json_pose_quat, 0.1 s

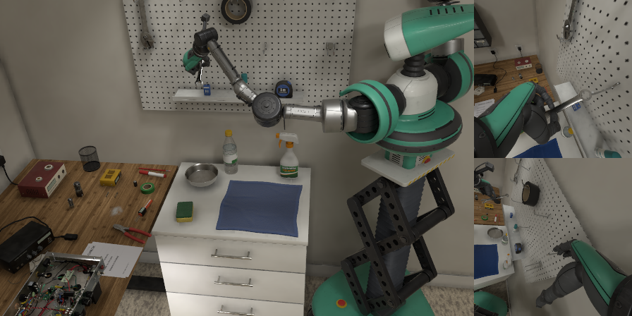R 298 6 844, 0 0 -100, 100 0 0, 96, tips 15 -12 123, 21 106 124, 4 106 125, -13 107 122, -28 104 102. L 636 415 562, 26 -56 -79, -74 -64 21, 1, tips 17 -34 107, 19 -56 107, 6 -45 64, -10 -42 57, -22 -41 52. Camera -799 1254 1263, 68 -47 -56, -59 -81 -5
{"right": {"position": [0.298, 0.006, 0.844], "rotation": [0.000, 0.707, 0.707, 0.000], "gripper": 0.096, "thumb": [0.015, -0.012, 0.123], "index": [0.021, 0.106, 0.124], "middle": [0.004, 0.106, 0.125], "ring": [-0.013, 0.107, 0.122], "little": [-0.028, 0.104, 0.102]}, "left": {"position": [0.636, 0.415, 0.562], "rotation": [0.220, 0.873, -0.363, 0.239], "gripper": 0.001, "thumb": [0.017, -0.034, 0.107], "index": [0.019, -0.056, 0.107], "middle": [0.006, -0.045, 0.064], "ring": [-0.010, -0.042, 0.057], "little": [-0.022, -0.041, 0.052]}}

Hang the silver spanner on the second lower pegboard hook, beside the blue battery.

{"left": {"position": [0.647, 0.405, 0.567], "rotation": [0.218, 0.873, -0.363, 0.241], "thumb": [0.018, -0.038, 0.105], "index": [0.019, -0.053, 0.106], "little": [-0.021, -0.041, 0.052]}}
